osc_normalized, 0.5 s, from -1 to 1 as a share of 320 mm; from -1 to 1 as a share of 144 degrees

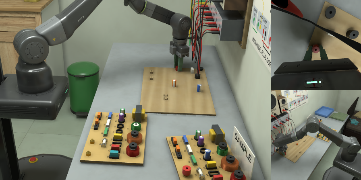R 668 309 24, 0 1 -100, 46 -89 -1, 24. Base. Camera 565 -1333 735, -6 89 -46, 100 7 1

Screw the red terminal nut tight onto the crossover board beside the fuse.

[-0.061, -0.042, 0.167, 0.000, 0.000, 0.000, 0.66, 0.000, 0.000, 0.000]
